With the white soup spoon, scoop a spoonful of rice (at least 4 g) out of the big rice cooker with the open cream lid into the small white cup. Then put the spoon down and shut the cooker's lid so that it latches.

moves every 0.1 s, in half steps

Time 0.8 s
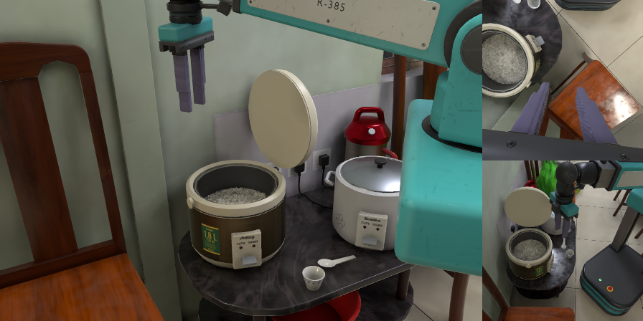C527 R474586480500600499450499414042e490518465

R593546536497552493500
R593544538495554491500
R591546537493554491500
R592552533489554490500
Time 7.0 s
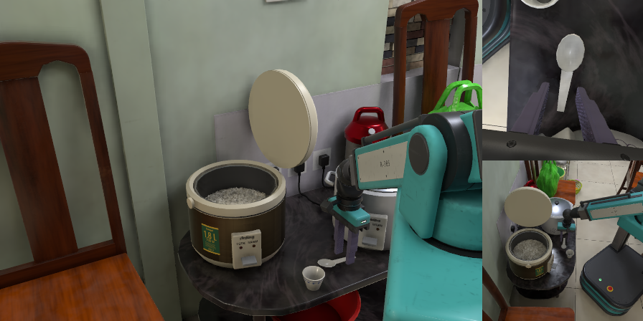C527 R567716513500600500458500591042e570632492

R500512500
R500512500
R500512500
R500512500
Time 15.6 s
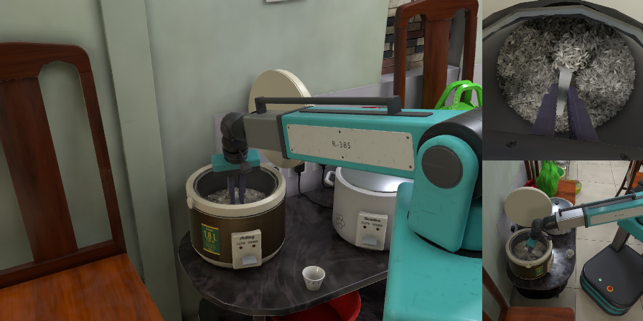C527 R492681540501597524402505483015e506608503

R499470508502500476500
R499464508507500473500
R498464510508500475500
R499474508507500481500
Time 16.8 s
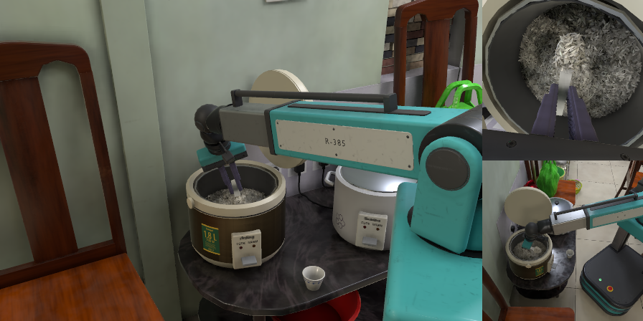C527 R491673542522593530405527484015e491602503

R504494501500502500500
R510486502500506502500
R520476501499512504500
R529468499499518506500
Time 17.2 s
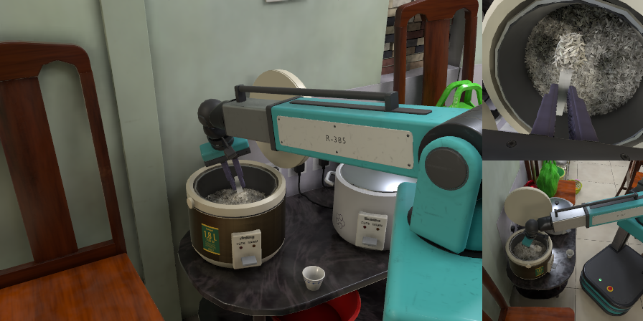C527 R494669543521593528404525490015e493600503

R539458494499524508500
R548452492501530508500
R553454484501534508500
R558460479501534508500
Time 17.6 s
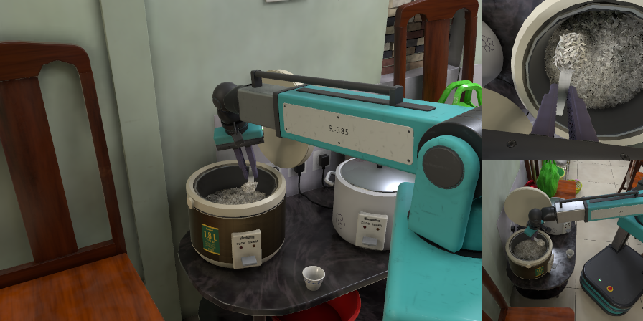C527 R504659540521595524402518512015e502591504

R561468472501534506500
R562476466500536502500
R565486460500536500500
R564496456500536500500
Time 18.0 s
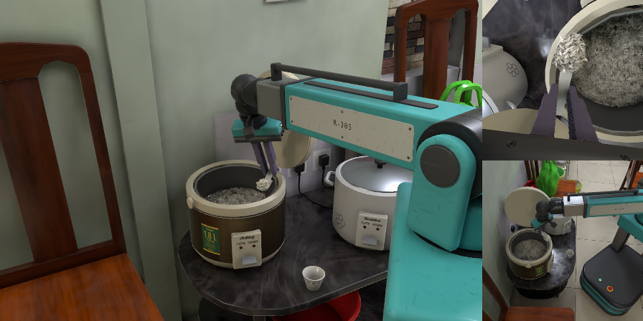C527 R518655533524595519408516537015e513586499

R565506452498536498500
R563516450496536497500
R561528449496536497500
R559536449498534498500
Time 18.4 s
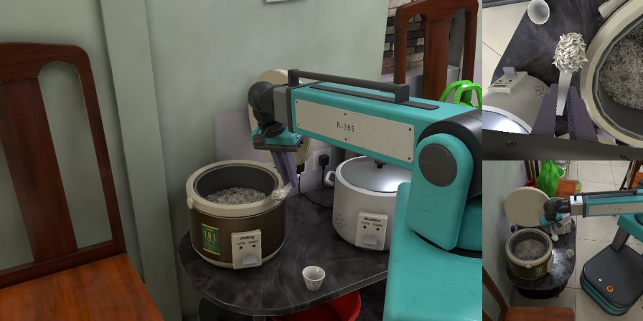C527 R531660522529595510422517560015e522589494

R555544446499532496500
R553548448499532496500
R551554450496534497500
R547560451496532499500
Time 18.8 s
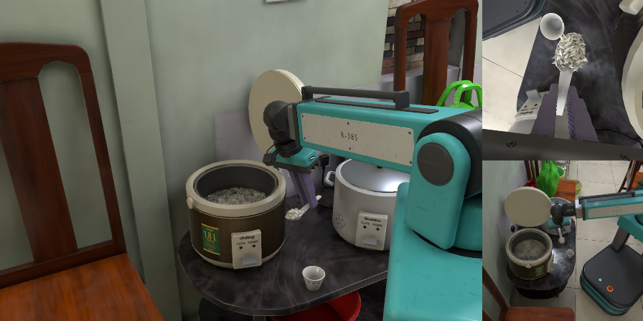C527 R543671511532595501439520577015e530597489

R542562452496530499500
R542564454498530498500
R540566456498532498500
R538566456496530499500
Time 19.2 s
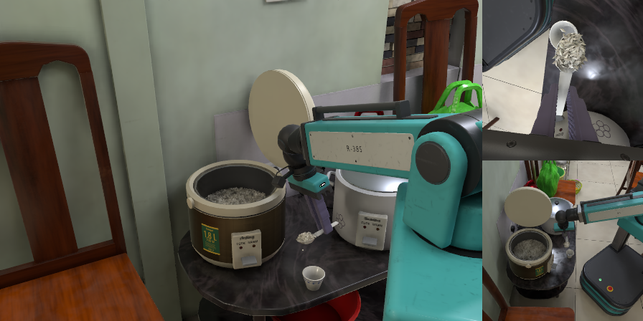C527 R552685501533594492458522588015e538609485

R535564457496530499500
R533562459498528500500
R526552464498524500500
R521542471498518500500
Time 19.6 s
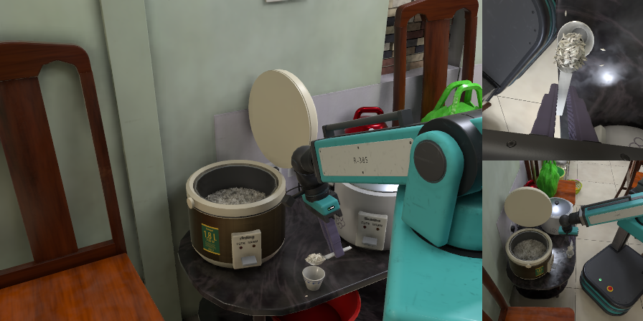C527 R558697493531594484476524594015e544620483

R513528480498512500500
R508518489500508500500
R503508494
hold
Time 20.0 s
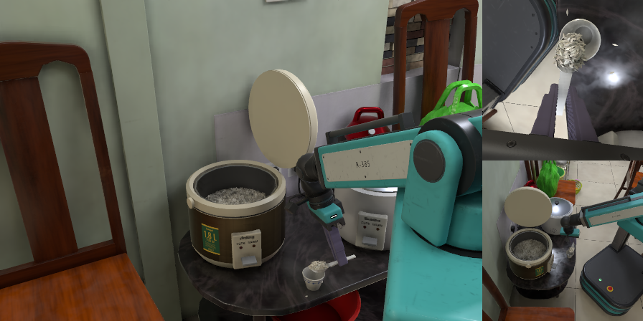C527 R560701490530594483481524595015e547624482

hold
hold
hold
R500498502501498496500
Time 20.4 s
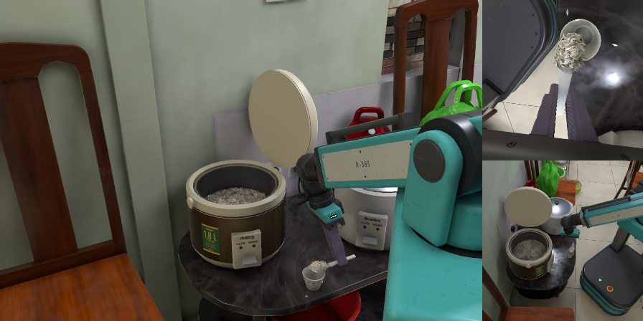C527 R560701490531594483480524595015e547623482

R499498504504498490500
R499496504509496485500
R499494504513494480500
R499492504514494476500
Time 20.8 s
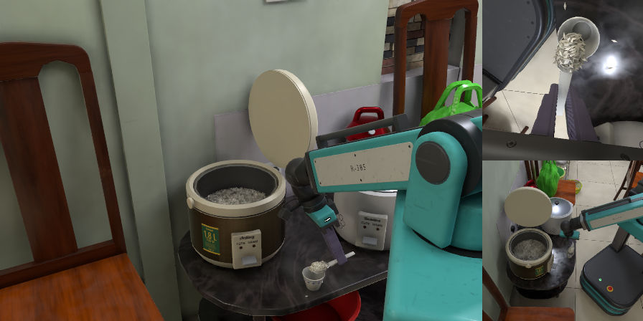C527 R560700491543590491480519596015e541624479

R497492504514496476500
R498490502514496478500
R496488501514496478500
R496488501514496478500
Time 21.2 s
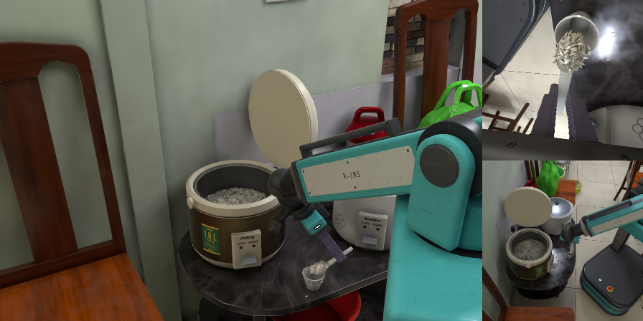C527 R559698492557582501480512597015e532627473

R494490499514498478500
R494490499514498478500
R494488499512496476500
R492488501512494476500
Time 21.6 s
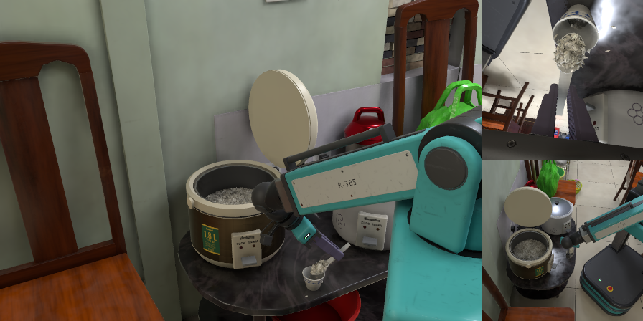C527 R558695492570570511479506597015e523632468

R490490500512492478500
R490490500514492476500
R490490500514492476500
R486490500512490474500
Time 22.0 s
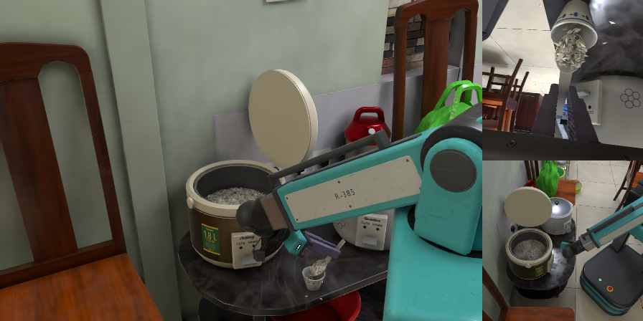C527 R556693492581555522473500596015e515639463

R484488497511490471500
R482488497509492469500
R482488497509492467500
R482488497511494467500
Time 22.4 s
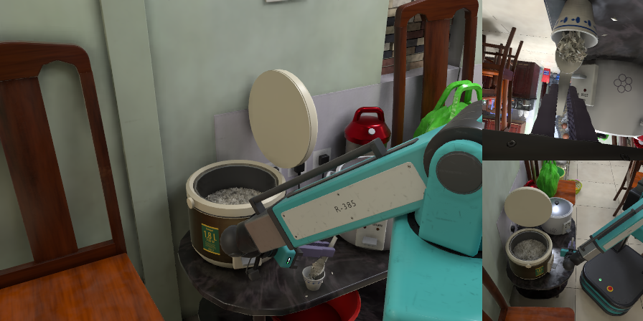C527 R552691491589533531467500594015e505650457

R483490495511498471500
R485494495508500479500
R490496496505500485500
hold
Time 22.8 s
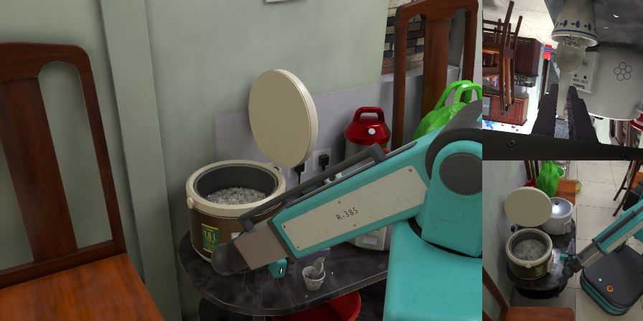C527 R549689490593518533466500594015e500660456

hold
hold
R498500500
hold
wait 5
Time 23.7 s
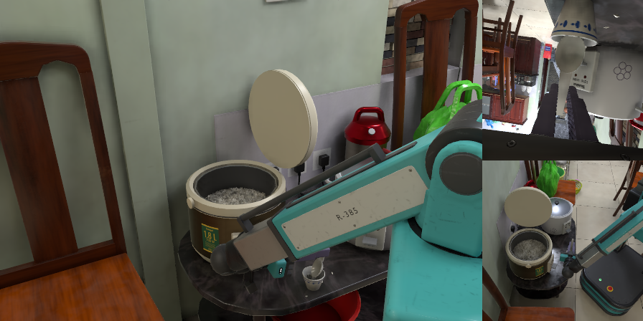C527 R549689490593518533466500594015e499660456

hold
hold
R502498500
R504492501500500502500
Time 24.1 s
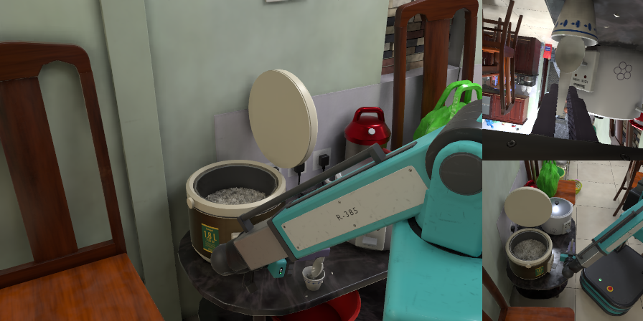C527 R549689490593518533466500594015e499660456

R508484503496500510500
R516478511492500521500
R525478520489498531500
R531490535485496542500
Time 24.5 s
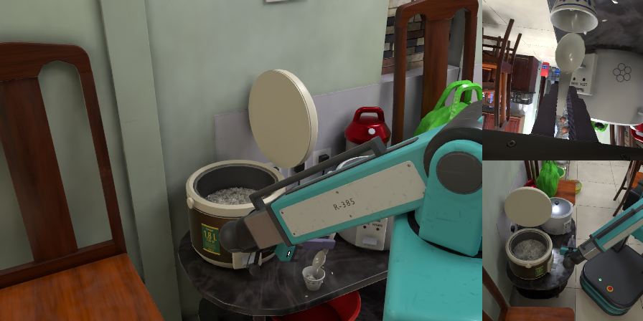C527 R553685494588536532466500594015e505648457

R533506546481496552500
R532520552481496556500
R526532553481498556500
R520544552479498553500
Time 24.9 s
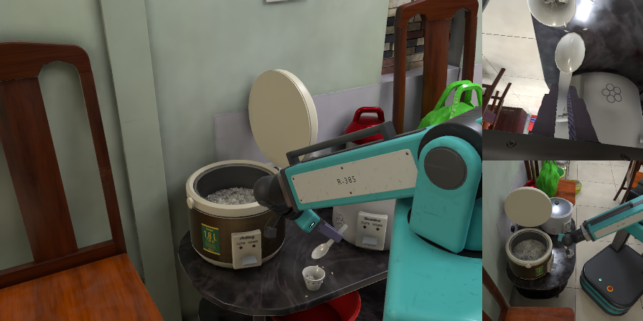C527 R560690504565572524465500594015e524628468

R515552547479498553500
R514556537479498553500
R516556525481496554500
R516554515481494554500
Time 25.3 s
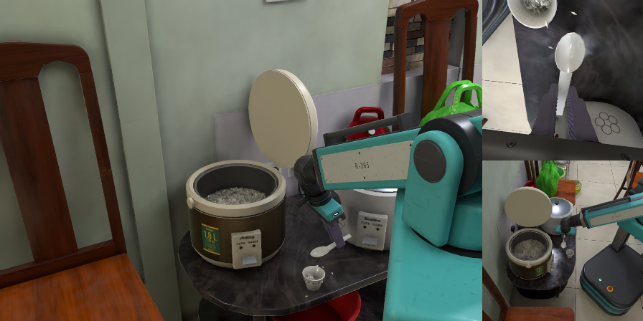C527 R563702511531594512462501593015e545624482

R513552506479492553500
R510552502482494546500
R507552497486496534500
R503546496493496519500
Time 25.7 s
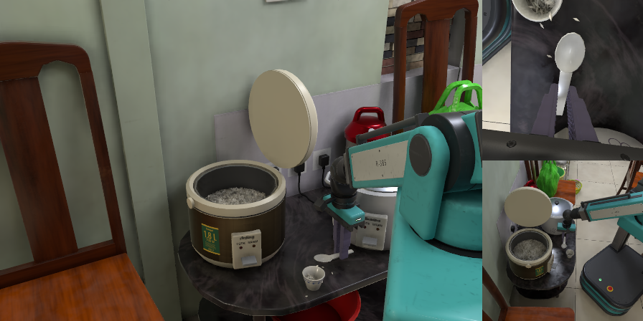C527 R565713512501600501459500591015e566630489

R500538498
R498526498
R500514500
R500506500
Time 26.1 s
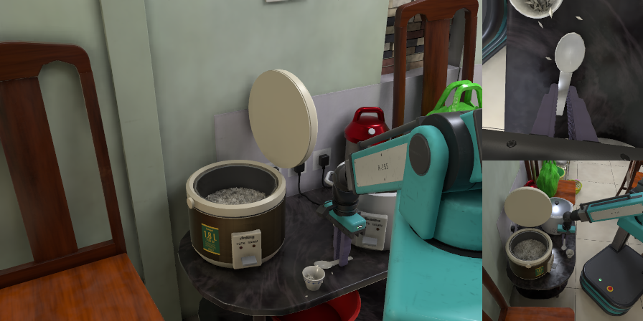C527 R565718512500600501458500591015e567635490

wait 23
R500500500500500500520
hold
hold
hold
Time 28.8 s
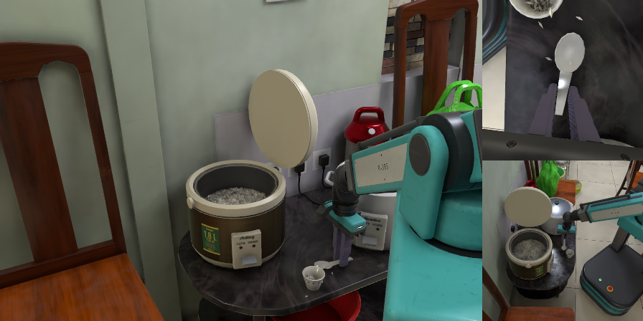C527 R565718512500600501458500591029e567635490

hold
hold
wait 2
R500488500
R500470500
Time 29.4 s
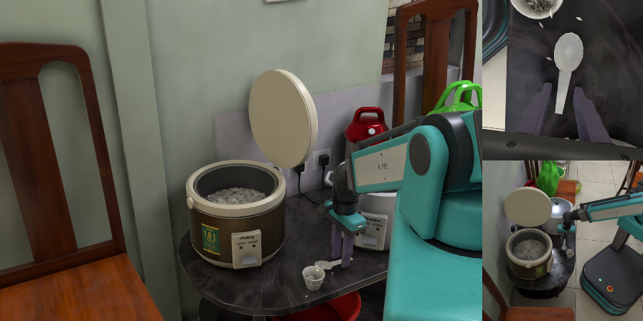C527 R565717511500600500458500591035e567634490

R500440500498504500500
R500414500496508501465
R502392500492512501500
R501380504489518502500
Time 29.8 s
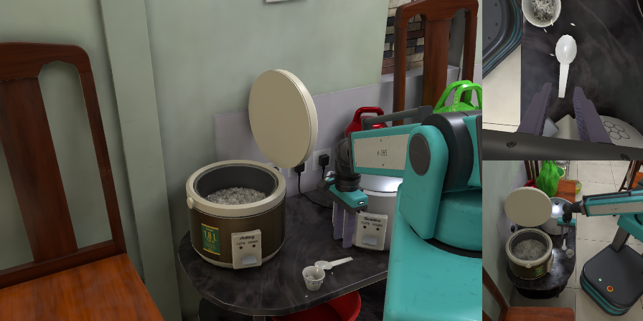C527 R565697512500600497464503593035e568620491

R500374512489520506500
R500372522490520509500
R498374536496518510500
R498376546503514509500
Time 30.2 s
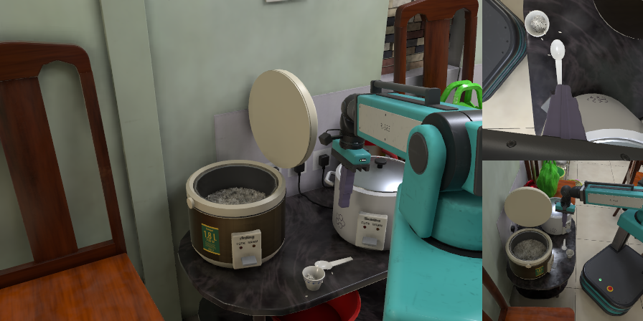C527 R565670517493599493477505597000e571598497

R499378555512506504500
R500380561518500499500
R499382567521496493500
R498384571520492487500
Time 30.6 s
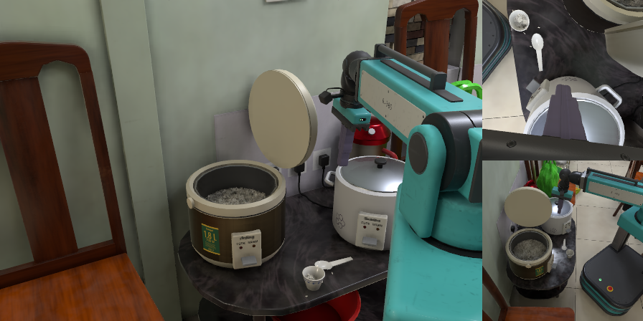C527 R565645530495600506477493597000e571577501

R494390576514490486500
R487396581506488489500
R478408582497488493500
R471420580490488498500
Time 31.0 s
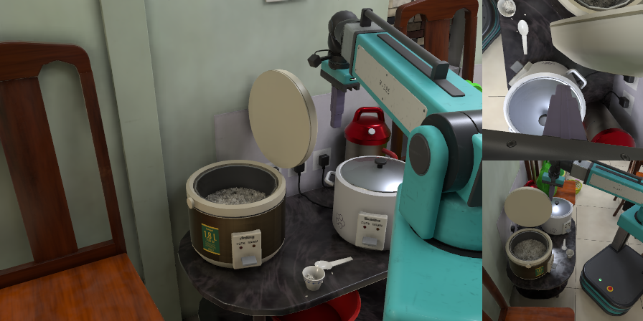C527 R561624547501600508468493595000e565559514

R460432568488486500500
R451442553488488500500
R443460523492492501500
R440474494
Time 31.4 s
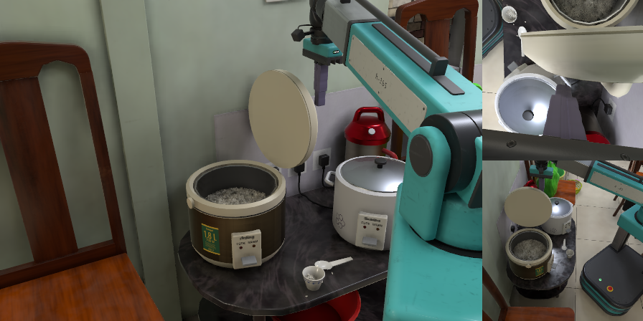C527 R551613555500600500462500592000e556548531

R440484472500498500500
R437488463500498500500
R432492458
R427494453
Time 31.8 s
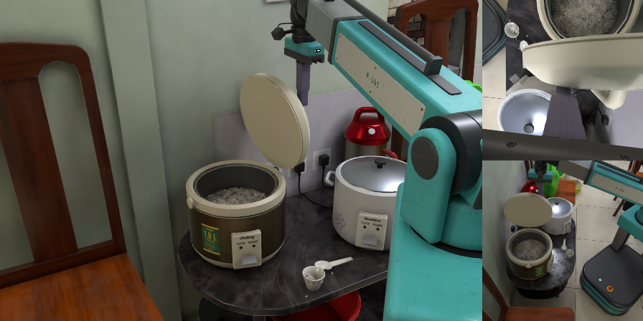C527 R537610547501600500461500592000e545545525

R425498451
R423506451
R423516453
R425524453
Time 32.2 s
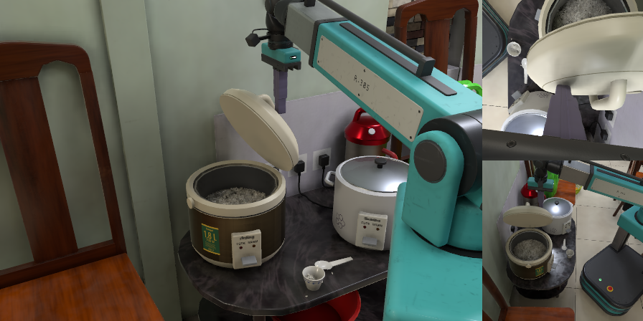C527 R521612537501600500461500592000e532547515

R429532454
R430540456
R434548459
R437552461
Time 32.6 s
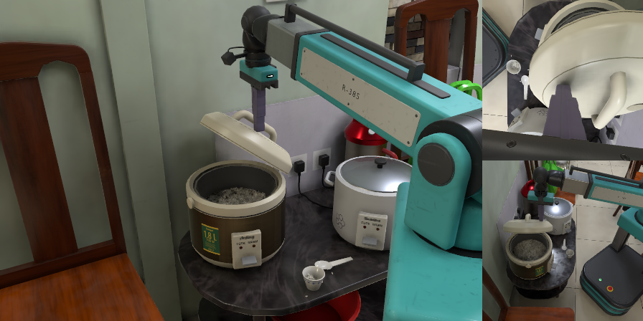C527 R507621527501600500461500592000e519554507

R445556465
R450558470
R460558475
R465556478
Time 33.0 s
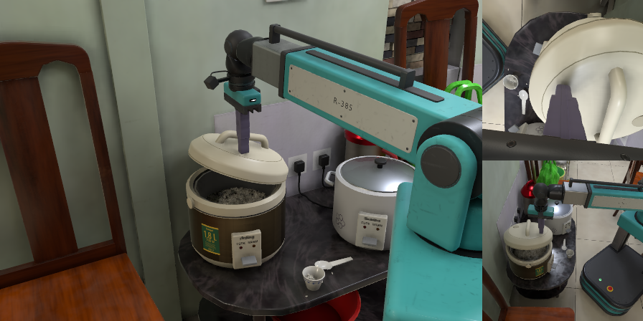C527 R497634521501600500461500592000e511564501

R473552481
R478548486
R484540489
R487536492
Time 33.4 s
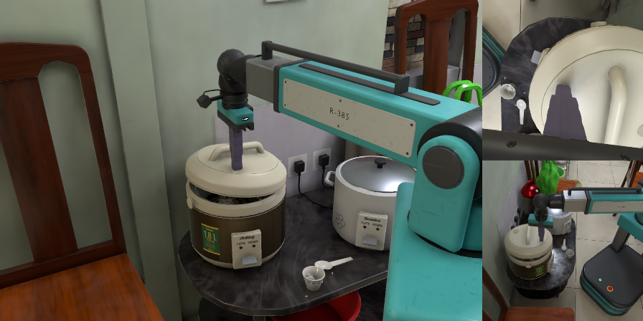C527 R492644518500600500461500592000e507573498

R489530494
R491528494
R494524497
R496520497
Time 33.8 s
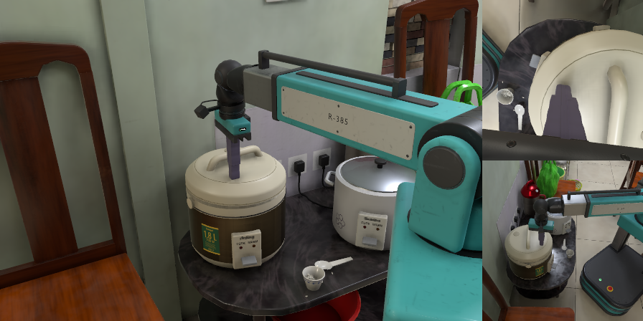C527 R491649517500600500461500592000e505578497

R496514497
R498508500
R498504500
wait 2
R498492500
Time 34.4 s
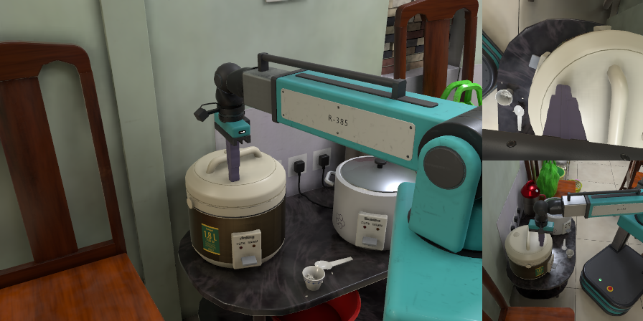C527 R491650517500600500461500592000e505579497

R498478498500500502540
R503454494500500500540
R508436489500500500540
R518424475500500500540
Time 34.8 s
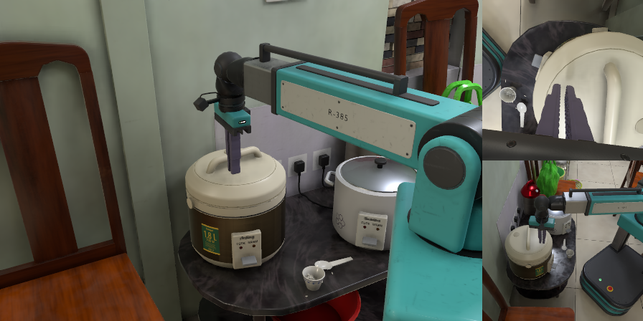C527 R491642516500600500461500592019e506572495

R529422460500500500540
R536424451500500500540
R537430449498500500540
R529448458498500500540
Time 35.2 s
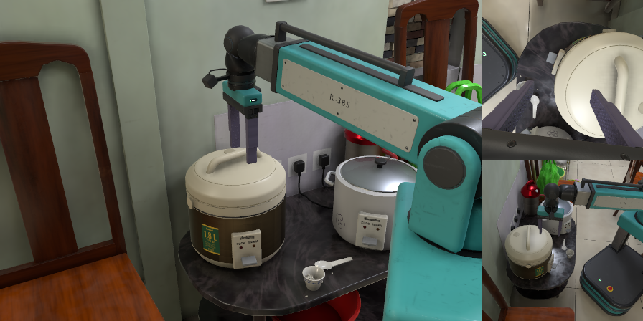C527 R498625506500600501461499592098e513559486

R521468473498500500529
R510484487
hold
hold
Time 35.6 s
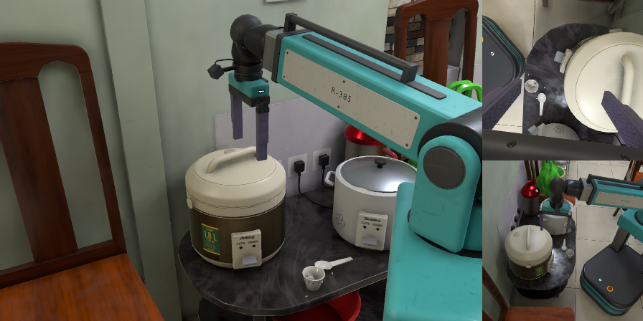C527 R501621503500600500461500592127e516555483

hold
hold
hold
hold
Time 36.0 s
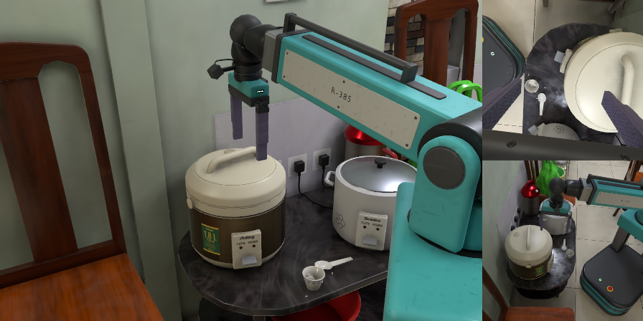C527 R501621503500600500461500592127e515555483

hold
hold
hold
hold
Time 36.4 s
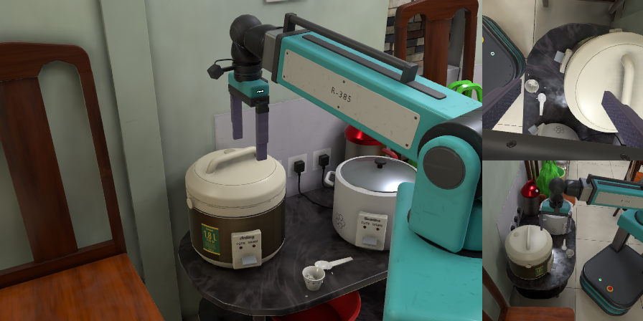C527 R501621503500600500461500592127e515555483

done
